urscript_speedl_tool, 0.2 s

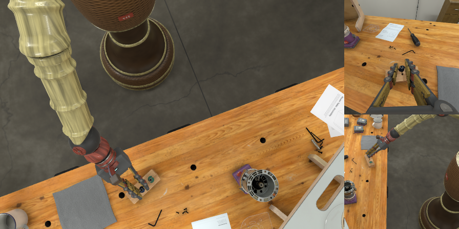R -106 850 -138, 47 67 -58, -78 1 -63, 21. Camera 940, 0 99 13, 100 0 0

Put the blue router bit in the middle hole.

speedl(in_tool([0.002, -0.013, 0.002, 0.00, 0.00, 0.00]), a=5)
rq_move(231)
